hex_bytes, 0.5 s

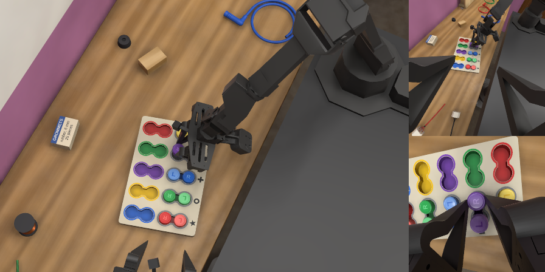R -4 1444 554, -42 90 4, 7 -1 100, 26. L -30 1189 259, 13 58 80, 97 9 -22, 66. Camera 2234, 3 93 38, 100 -3 0

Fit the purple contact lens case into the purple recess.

8857C67C7820839828C05800800800800800800000
